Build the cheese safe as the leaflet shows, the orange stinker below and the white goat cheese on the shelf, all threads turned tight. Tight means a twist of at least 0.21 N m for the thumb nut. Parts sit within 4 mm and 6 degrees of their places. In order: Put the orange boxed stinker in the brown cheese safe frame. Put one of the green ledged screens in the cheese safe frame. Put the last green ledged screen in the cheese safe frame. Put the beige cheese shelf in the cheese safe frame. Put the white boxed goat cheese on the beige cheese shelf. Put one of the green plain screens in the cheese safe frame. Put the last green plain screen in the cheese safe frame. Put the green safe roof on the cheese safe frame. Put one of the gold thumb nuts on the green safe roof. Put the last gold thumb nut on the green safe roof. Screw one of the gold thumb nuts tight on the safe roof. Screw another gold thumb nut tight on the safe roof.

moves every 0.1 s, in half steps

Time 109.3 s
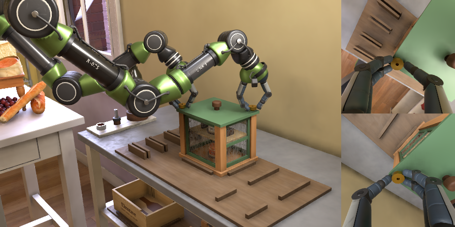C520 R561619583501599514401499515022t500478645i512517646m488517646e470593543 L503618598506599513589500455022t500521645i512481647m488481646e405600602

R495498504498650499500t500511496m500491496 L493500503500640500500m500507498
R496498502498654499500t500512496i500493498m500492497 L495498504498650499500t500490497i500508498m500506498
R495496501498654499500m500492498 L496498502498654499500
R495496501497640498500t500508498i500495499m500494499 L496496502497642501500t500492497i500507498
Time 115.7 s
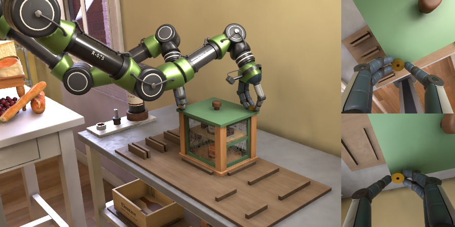C520 R561619584511599509443499582023t500478645i512519646m488517646e473586551 L503619598513599503516501401023t500522645i512481646m488482646e411594608

R499498497499350497500i500502500 L498498496500354500500
R501498498499348497500t500502500i500499500m500499500 L499498497501350498500i500500501
R500498500501348498500t500507499i500494499m500495499 L501498498501350498500t500495499i500504499m500504499
R500496500t500511497i500491498m500491498 L501498498500388496500t500498501i500502501m500502501
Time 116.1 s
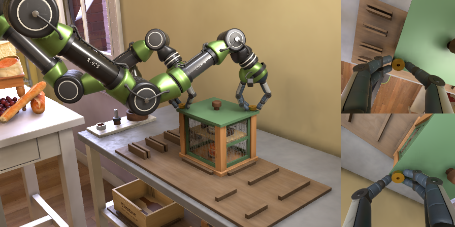C520 R561619584500599513400499510023t500478645i512519646m488518646e470592543 L502619598506599512584502446025t500523645i512480646m488481646e406599603

R498496499502490497500t500511496i500491497m500491497 L500498500500458496500t500501500i500500501m500499500
R496496500501576498500t500511496i500490497m500492498 L495498501501536498500t500498499i500502499m500501499
R493496500501626498500t500508497i500491497m500493498 L492498505501596498500t500493497i500507497m500506498
R495496501498646499500t500507498i500493498m500494499 L492498505500630500500t500488496i500511496m500510497
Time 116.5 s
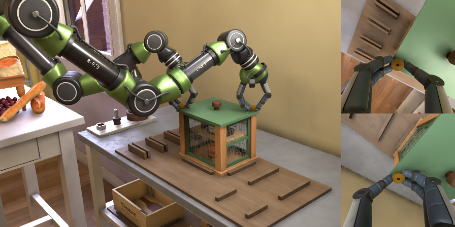C520 R561619583502599514403499525019t500480644i512517646m488516646e470592544 L503619598506599512585501447021t500521644i512482646m488482645e405600603

R495496501498652499500t500509497i500493498m500494498 L495498501498646499500m500508498
R495496501498654499500t500510497i500492498m500493498 L495498501498652499500i500507498
R495496501498654499500t500511496i500491497 L496496502498654499500
R495496501497604498500t500506498i500496499m500496499 L496496500496616500500t500495498i500504499m500503499
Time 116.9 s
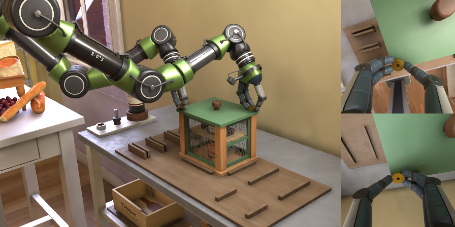C520 R561619583512599508456498590019t500480644i512516646m488515646e474584552 L502619598514599504517502402019t500520644i512483646m488484645e411595608

R496496500496512500500t500500501i500501500m500501500 L496496500496544500500t500501500i500501500m500501500
R497496498497426501500t500498500i500502500m500502500 L497498498497464501500t500502500i500499500m500499500
R497496498499374502500t500498500i500503500m500503500 L498498496500404500500t500503500i500498500m500498500
R498496496500354500500t500498499i500503500m500503500 L498498496500370500500
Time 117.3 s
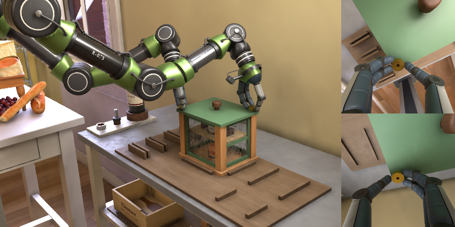C520 R561619584510599508443499582023t500477645i512519646m488517646e473585551 L502619598513599503515501401023t500522644i512482646m488482646e411595608

R499498497499350497500 L499498497500354500500
R501498498500348496500t500501500i500499500m500500501 L499498497500348500500t500498501i500499501m500498501
R502498501502348497500t500506499i500495499m500496499 L501498498501346498500i500499501
R503496499502400497500t500510498i500492498m500492498 L503496499500386496500
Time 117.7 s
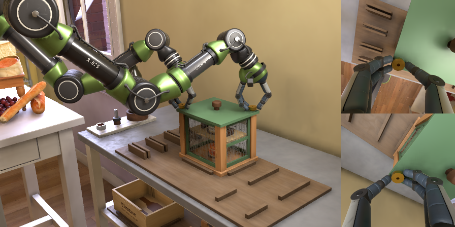C520 R561619584500599513400499509024t500478645i512519646m488518646e470592543 L502619598505599512584502446025t500522645i512480647m488480646e406599603

R498496499502490497500t500499500i500501500m500501500 L500496500501456494500t500499500i500502500m500502500
R496496500501576498500t500501500i500497499m500498500 L497496501500536496500t500493498i500508498m500507498
R493498500500626500500t500505498i500492498m500493498 L493498503501596498500t500489496i500512497m500511497
R493498503500646500500t500510497i500491497m500491497 L493498503500630500500t500491497i500509497m500508498
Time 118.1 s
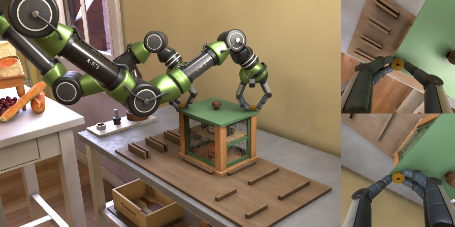C520 R561619583502599514403499524021t500479644i512517646m488517646e470592544 L502619598507599512585501447019t500520645i512483646m488484646e405600603

R495498501498654499500i500493498 L495498504498646499500t500490496i500508497
R495496501498656499500t500511496i500493498m500492497 L496498502498652499500t500491497
R495496501497656498500t500511497 L496498502498654499500t500492497i500507498
R496496500497604498500t500505498i500497499m500496499 L497496501496616500500t500496499i500503499m500503499
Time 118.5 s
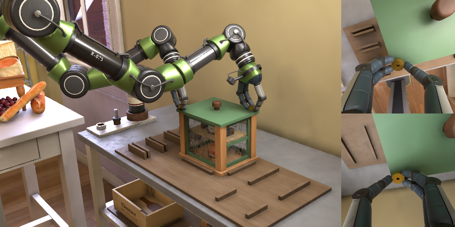C520 R561619583512599508456498590019t500480644i512516645m488515645e474583552 L502619598514599504518502402019t500520644i512483646m488484646e411595608

R496496500496512500500t500499500i500500499m500500501 L497496501496544500500t500501500i500501500m500501500
R498496499497426501500t500498500i500501500m500502500 L498496499497466501500t500502500i500499500m500499500
R498496496500374500500t500498500i500503500m500503500 L498498496500404500500t500503500i500497500m500497500
R498496496500356500500t500499500i500502500 L499498495500370500500t500503500i500496500m500497500
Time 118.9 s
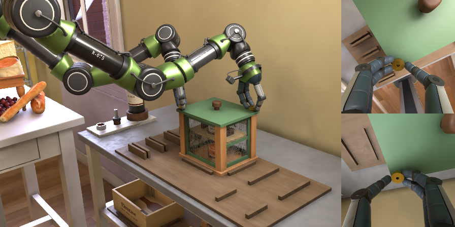C520 R561619584510599508443499582023t500477644i512518645m488517646e473585551 L502619598513599503516501401023t500522645i512482646m488482646e411594608

R498498496501350498500 L498498496500354500500t500502500i500497500
R501498498499348497500t500503501i500502501m500500501 L499498497501350498500t500498500i500503500m500502500
R502498501502348497500t500503501i500503501 L500498500501348498500t500493498i500508498m500506498
R502496501502374497500 L503498499500374496500t500497501i500503500m500502501
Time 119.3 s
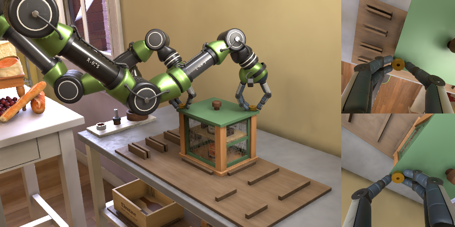C520 R561619583500599513400499510024t500478645i512520646m488518646e470592543 L502619598506599512584502446022t500522645i512482646m488482646e406599603

R500496500502420497500t500501499i500499500 L501496498500420496500t500501500m500499500
Rt500505498i500495499m500495498 L500496500t500497499i500503499m500503499
Rt500509496i500491498m500491497 L497498501t500492497i500508497m500508497
Rt500506498i500494499m500494498 Lt500489497i500509497m500510497
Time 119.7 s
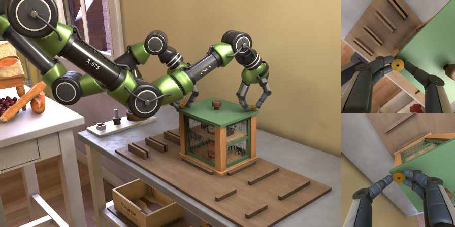C520 R562619584497599513403500475020t500481644i512519646m488517646e471593540 L503619598503599513598500478021t500520644i512483646m488482646e405600600

Rt500506498i500494498m500494498 Lt500490497i500509497m500510497
Lt500492498i500507498m500508498
Rt500506498 Lt500495498i500506498m500506498
R498496499t500507498m500494498
R498496496
Ri500494498m500493498
Rt500508498i500493498
Rt500509497i500492498m500492497
Rt500510497m500491497
Ri500491498
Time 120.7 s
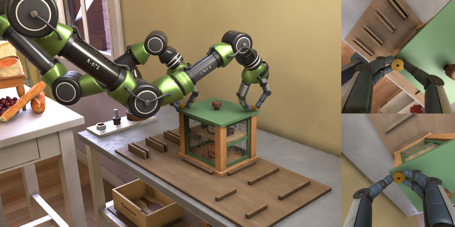C520 R562619583497599513403500475019t500481644i512518646m488516646e471593540 L503619598503599513598500478020t500520644i512483646m488483646e405600600

R497498498500508500500i500492498 L496498500500504500500
R497498498500546500500t500509497 L496498500500524500500
R495498497500592500500m500492497 L496498500500552500500
R495498497500628500500t500508498i500493498 L495498501500590500500
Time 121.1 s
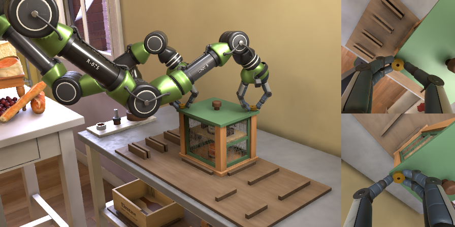C520 R562619583500599514400499505019t500481644i512518646m488516646e470593541 L503619598505599513592501462020t500520644i512483646m488483646e405600601

R495500497498646499500i500494498 L495498501500622500500
R494500499498652499500t500508498m500493498 L495498501498642499500t500493498
R494498499498652499500t500507497i500495498 L495498501498650499500t500492498i500507498m500507498
R494498499498652499500m500494498 L495498501498652499500t500490497i500508497
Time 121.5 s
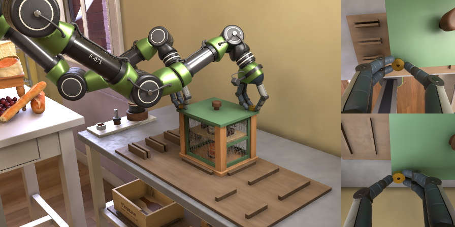C520 R562619583511599510438499579019t500481644i512518646m488517646e471588549 L502619598513599507538501407019t500520644i512484646m488484646e408598606

R494498499497636501500t500505499i500496499m500495499 L495496501497640501500t500492498i500506498m500506498
R496498500497558501500t500502500i500499500m500498500 L496496500496580500500t500498499i500502499m500502499
R497498498497466501500t500499501i500501500m500501500 L497496498497504501500t500501500i500499500m500499500
R497498498498394499500t500498500i500502500m500502500 L497498498500430500500t500503500i500498500m500498500
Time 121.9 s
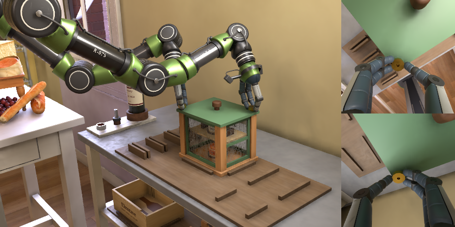C520 R562619583512599506461499592021t500480645i512519646m488517647e476581553 L502619598514599500500500400022t500521644i512482646m488482646e413592609

R498498496501360498500t500497500i500503500m500504500 L498498496500384500500t500503500i500498500m500498500
R499496497501348498500t500497500 L498498496500360500500t500502500
R502496497501346498500t500499501i500498501m500499500 L499498497499350497500t500498501m500501500
R503496499500344496500t500504499i500497500m500495499 L503498499499346497500t500498501
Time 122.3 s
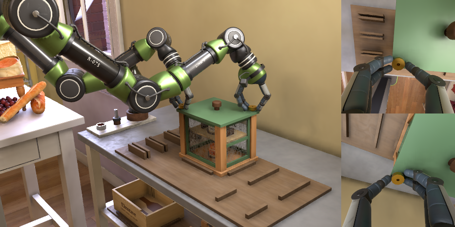C520 R561619583502599513405498532026t500477645i512520647m488520647e470591545 L502619598508599510570501428024t500523645i512481646m488481646e407598605

R504496500503360495500t500510497i500493498m500491497 L503498499500358496500t500497501i500499500m500502501
R502496501503440495500t500513495i500491497m500489496 L503496499500420496500t500498499i500502499m500501500
R499496502503532495500m500491497 L500496500502496497500t500494497i500506498m500504498
R495494501500604496500m500489497 L496496502501570498500t500490496i500510497m500507497
